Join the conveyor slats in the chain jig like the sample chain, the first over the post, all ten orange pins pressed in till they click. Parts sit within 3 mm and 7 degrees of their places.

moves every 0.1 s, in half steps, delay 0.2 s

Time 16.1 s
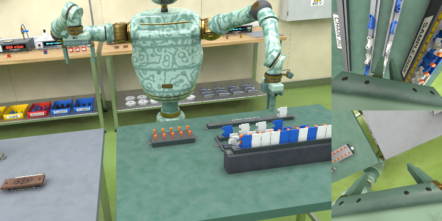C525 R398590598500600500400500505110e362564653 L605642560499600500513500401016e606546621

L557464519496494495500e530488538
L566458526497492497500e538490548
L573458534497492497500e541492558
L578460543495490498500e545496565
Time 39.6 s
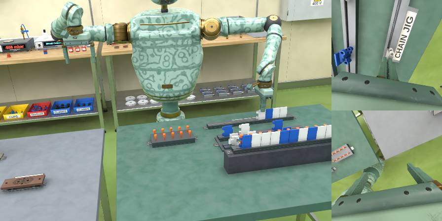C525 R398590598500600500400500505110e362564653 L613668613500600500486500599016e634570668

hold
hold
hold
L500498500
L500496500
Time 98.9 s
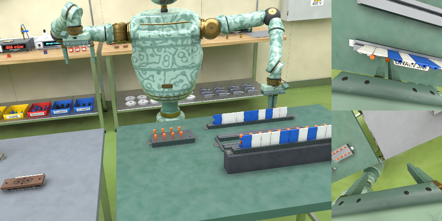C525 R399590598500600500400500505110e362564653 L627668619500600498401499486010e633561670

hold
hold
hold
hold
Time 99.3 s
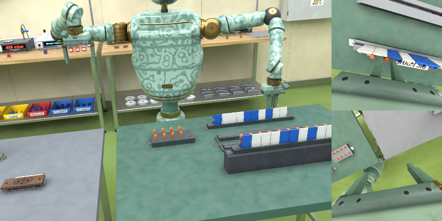C525 R398589598500600500400500505110e362564653 L626668619499600498401499486022e633561670

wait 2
L500482500e499492509
L496466499
L472466493
L444480485
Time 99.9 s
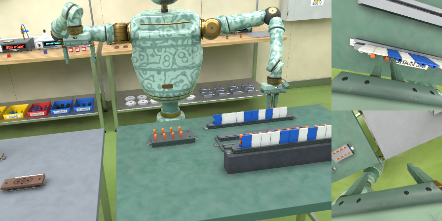C525 R399589598500600500400500505110e362564653 L626665619500600497401499486022e632559672

L411494473
L387500467
L374504465
L371504464
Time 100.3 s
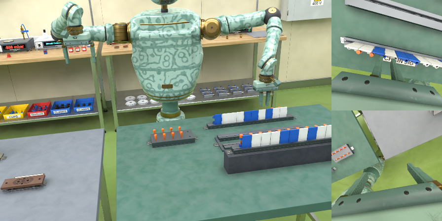C525 R398589598500600500400500505110e362564653 L609662614500600498401499486022e633565669

L369504462
L369504462502500499500e469634434
L371502464
L369502462
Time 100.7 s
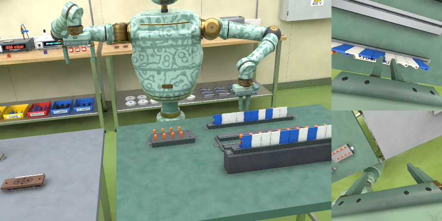C525 R399589598500600500400500505110e362564653 L582663607499600498401499485022e630590658

L369504464
L369504464
L369502464
L369502464
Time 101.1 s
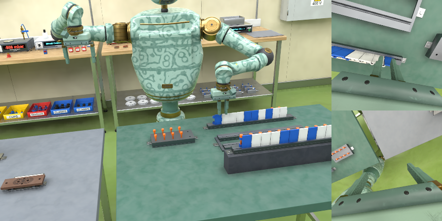C525 R398589598500600500400500505110e362564653 L554664598500600499401500485022e615611639

L369502464
L371504464e385528429
L376504466498498501500e385522442
L386502469e392514455
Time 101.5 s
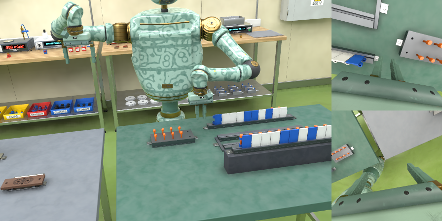C525 R398590598500600500400500505110e362564653 L527665590500600499401500485022e592618621

L414502478e418506471
L445502487e446504485
L475502494e475504494
L493500498e491502499
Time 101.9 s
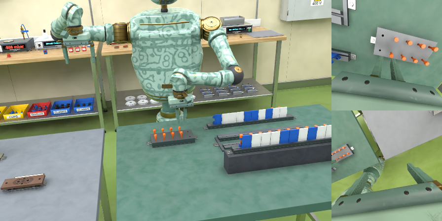C525 R398590598500600500400500505110e362564653 L507665585500600499401500484022e574619614

hold
L501500502500500500500
hold
L501502502
L500512500
L500524500
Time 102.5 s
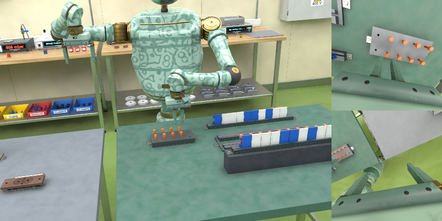C525 R398590598500600500400500505110e362564653 L507666585500600499401500484022e573620614

L500528500
L501526502
L501518502
L500508500500500500478
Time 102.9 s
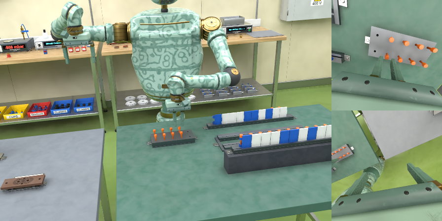C525 R398590598500600500400500505110e362564653 L507671585500600499401500484022e572623616

hold
hold
hold
L501496502
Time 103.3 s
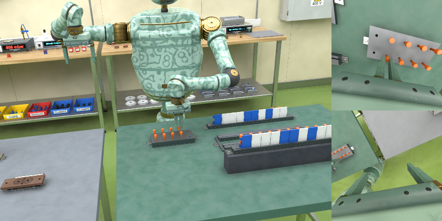C525 R398590598500600500400500505110e362564653 L507672585500600499401500484011e572623616

L501480502
L502458499
L502430499
L510414503e515452470
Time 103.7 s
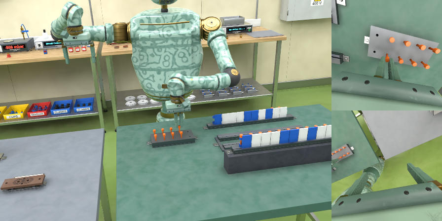C525 R398590598500600500400500505110e362564653 L507666585500600499401500484010e573621614

L536428511
L568456521
L601478531
L625492538e614490556
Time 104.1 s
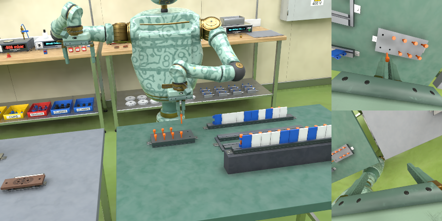C525 R398590598501600500400501505110e362564653 L516653588500600498401499484010e581612611

L635500543e619492578
L637502542502502499500e617484589
L637500542e611470597
L639500541e606456605
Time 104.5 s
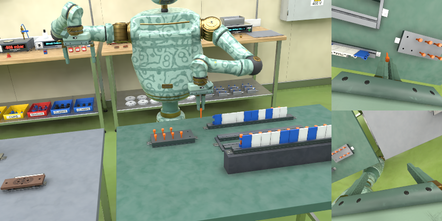C525 R398589598501600500400501505110e362564653 L540653595499600498401499485010e605610626

L637500542e595438611
L637500542
L635500543
L635500543
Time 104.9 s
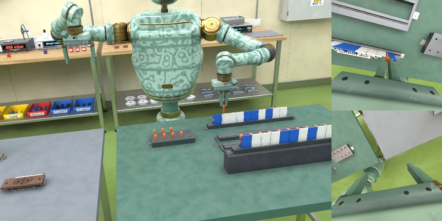C525 R399589598501600500400501505110e362564653 L573653605500600499401499485010e626597649

L634498541
L634498541
L629498538
L617500534500498500500e490420544
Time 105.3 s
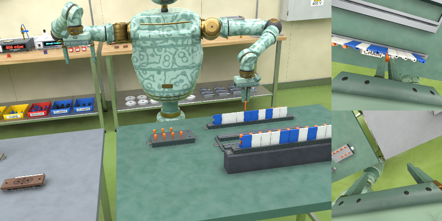C525 R398590598500600500400500505110e362564653 L601653614500600499401500486010e633567668

L586510523
L553518512
L525514504
hold
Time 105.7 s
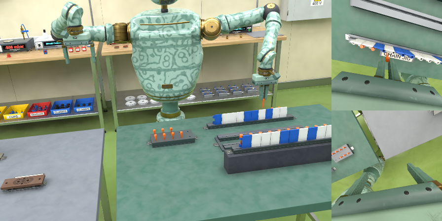C525 R399589598500600500400500505110e362564653 L617655618500600499401500485010e632556674

hold
hold
hold
L499506503499500503500
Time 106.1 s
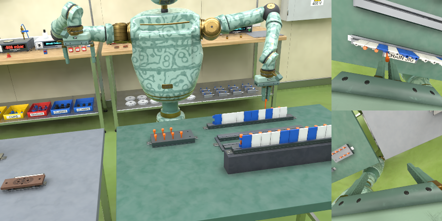C525 R398589598500600500400500505110e362564653 L617656618500600499401500485010e632556674

L499512503497500503500
L499516503497500503500
L500518500
L500524500
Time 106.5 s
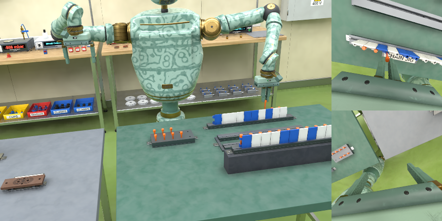C525 R398589598500600500400500505110e362564653 L617658618499600497401498485010e632557674

L500532500
L500534500
L500534500
L501538502
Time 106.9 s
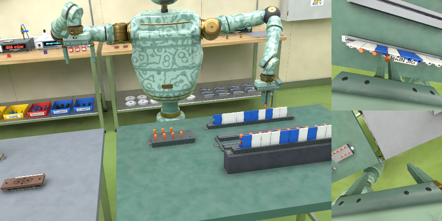C525 R398589598500600500400500505110e362564653 L617664618498600497401498485011e633561672

L501544502
L501540502
L501526502
L501512502
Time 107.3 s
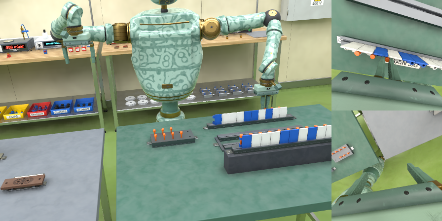C525 R398590598501600500400501505110e362564653 L617668618499600496401498485011e633565670

L501500502
L501498502
L499496503501500502511
L499496503
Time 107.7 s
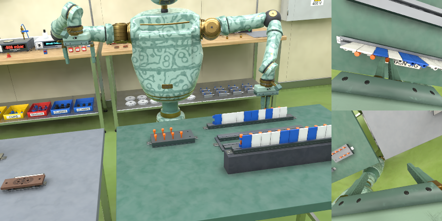C525 R399590598500600500400500505110e362564653 L617668618498600497401498485011e633564670

L499498503500500500500
hold
L500500500
hold
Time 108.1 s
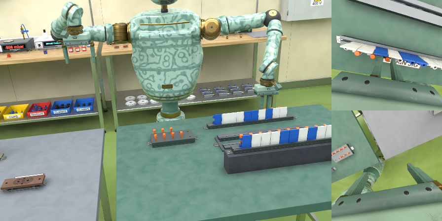C525 R399589598500600500400500505110e362564653 L617668618498600497401498485022e633564671

hold
L498480501
L493464498
L470466487
L438482475
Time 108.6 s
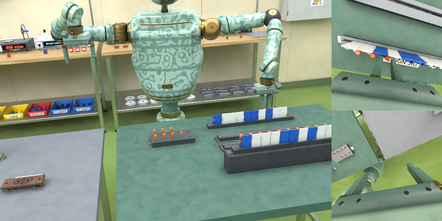C525 R399589598500600500400500505110e362564653 L617664618498600497401498485022e633561671

L406496460
L384502451
L371504445502500499500
L369504445
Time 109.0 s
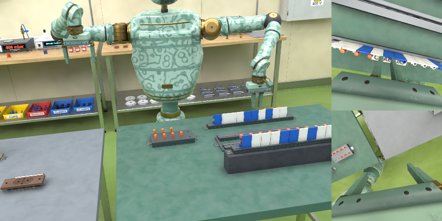C525 R398589598500600500400500505110e362564653 L599663610498600497401498485022e633573666

L367504446499500498500e454628414
L367504446
L367502444499502498500
L367504446
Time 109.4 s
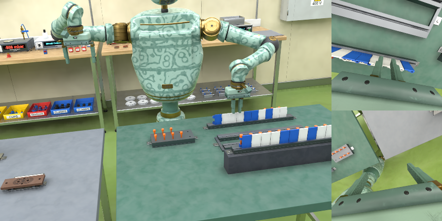C525 R399589598500600500400500505110e362564653 L567664597499600498401498485022e625600648

L367504446
L368504448500500500500
L370502447
L370502447500498500500
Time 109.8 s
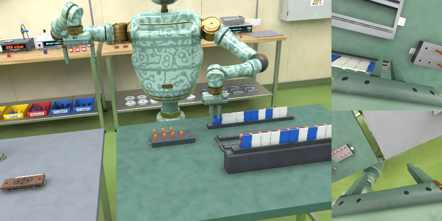C525 R398589598500600500400500505110e362564653 L543665587499600499401499485022e604613627

L372504448e377516438
L383504453500500500500e383512453
L410504465
L444502477498500501500
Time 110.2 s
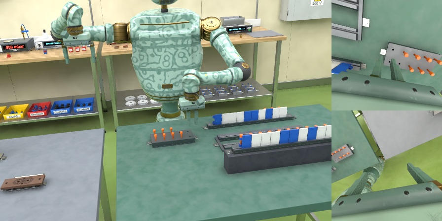C525 R398590598500600500400500505110e362564653 L514665575500600500401500485022e578616613

L473502490
L493502498
hold
hold
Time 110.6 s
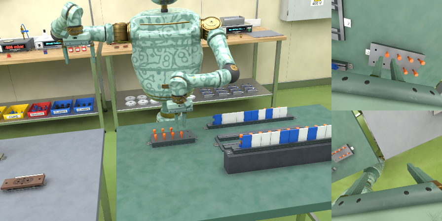C525 R398590598500600500400500505110e362564653 L508666573500600499401500484022e570616610

hold
hold
hold
L503500501
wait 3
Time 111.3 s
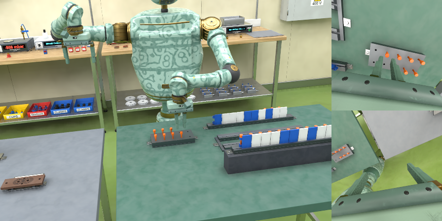C525 R398590598500600500400500505110e362564653 L509666573500600499401500485022e571616611

L500510500
L500522500
L499528503
L501526502
L501518502
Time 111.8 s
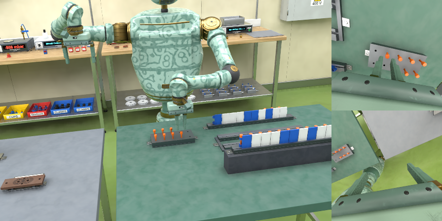C525 R398590598500600500400500505110e362564653 L509670573500600499401500485022e570618612

L500506500500500500478
hold
L500500500
hold
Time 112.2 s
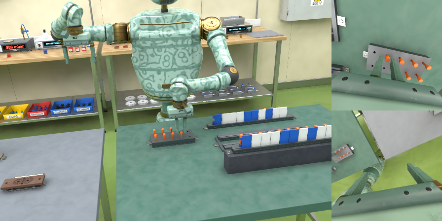C525 R398590598500600500400500505110e362564653 L509672573500600499401500485011e569619612

L500496500
L500480500
L500460500
L503434501
L508418504
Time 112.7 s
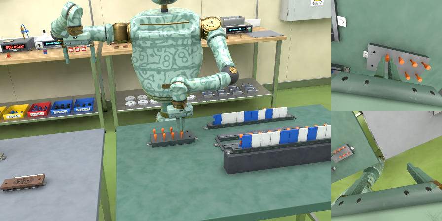C525 R398590598500600500400500505110e362564653 L509668573500600499401500484010e570617611

L528428514
L555452526e559476505
L588476540e587490527
L610492549e607494546
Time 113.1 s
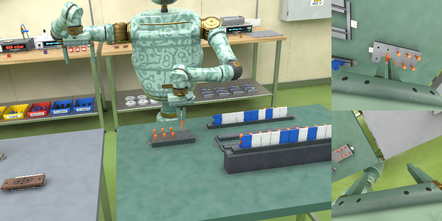C525 R398590598501600500400501505110e362564653 L514654575500600499401499485010e578610609

L622500555e616492562
L625500557e614488573
L624500559e609482585
L626500559
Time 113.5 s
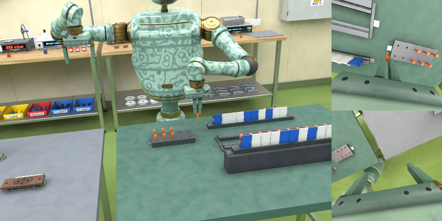C525 R399590598501600500400501505110e362564653 L535653585499600498401499485010e601608621

L626500559
L626502559
L625502557502500499500
L625500557
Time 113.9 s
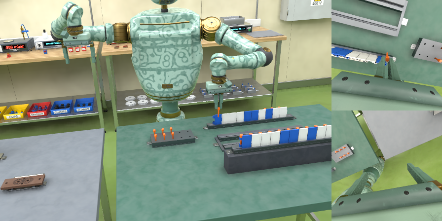C525 R398590598501600500400501505110e362564653 L564653598500600498401500485010e622599642

L622500555
L622498555
L615500552
L602502545
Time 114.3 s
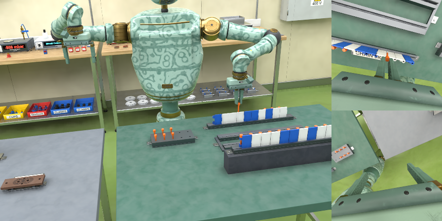C525 R399589598500600500400500505110e362564653 L590653610500600499401500485010e633576664

L576510531
L549516515
L525514504
hold
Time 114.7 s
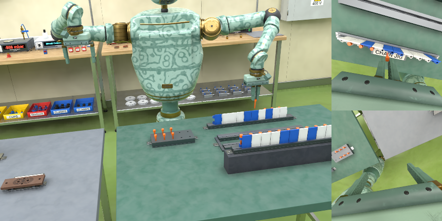C525 R398589598500600500400500505110e362564653 L606654616500600499401500485010e633561672

hold
hold
hold
hold
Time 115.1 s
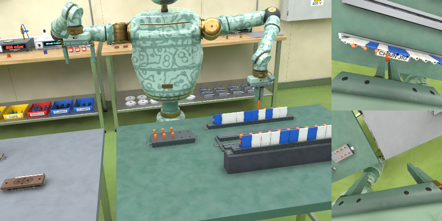C525 R398589598500600500400500505110e362564653 L608656617501600499401500485010e633561672

L498500501
hold
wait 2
L498504501498500501500
L499510503496500499500
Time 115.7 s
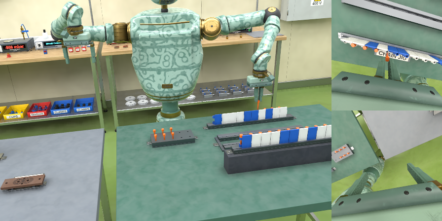C525 R398589598500600500400500505110e362564653 L608656617501600499401500485010e633561672

L501516502
L501518502
L500524500
L500532500
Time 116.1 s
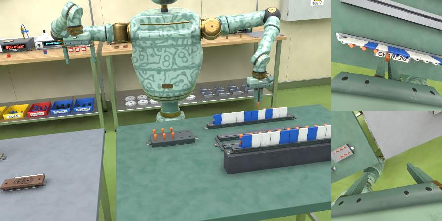C525 R398589598500600500400500505110e362564653 L608659617501600497401500485010e633562672

L500534500
L500536500
L500536500
L500540500
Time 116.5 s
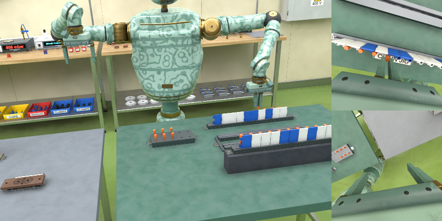C525 R398590598500600500400501505110e362564653 L608666617501600497401500485010e633566670

L501534502
L501524502
L501512504
L501502504
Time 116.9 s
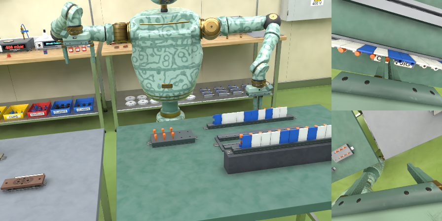C525 R398590598501600500400501505110e362564653 L608668616501600495401501485010e634569669

L501498502
L501498502502500499512
hold
hold
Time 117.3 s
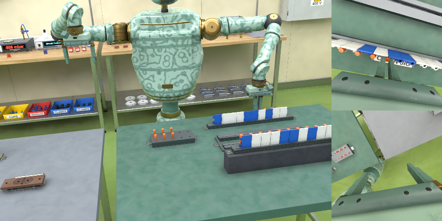C525 R398589598500600500400500505110e362564653 L608668617501600497401501485022e634568669

hold
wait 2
L498480501
L493464498
L470468491
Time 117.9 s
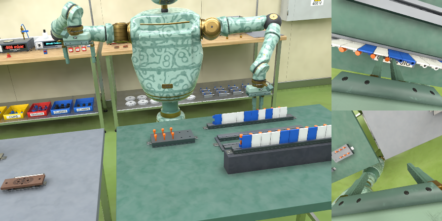C525 R399589598500600500400500505110e362564653 L608667617501600497401501485022e633568669

L439482483
L406494471
L382500464
L368504460
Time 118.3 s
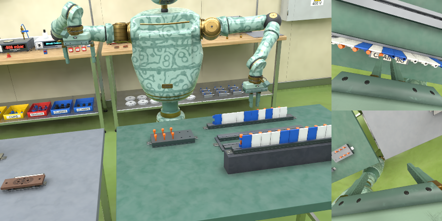C525 R398589598500600500400500505110e362564653 L596662613501600497401501485022e633573666

L366504459e456626414
L364504460
L363504458
L364504462
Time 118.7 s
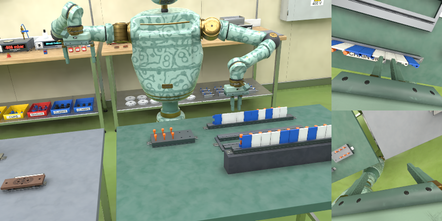C525 R399589598500600500400500505110e362564653 L571663606501600497401500485022e625599649

L364504462501500502500
L364502462
L364504462
L364504460500500500500e377528426
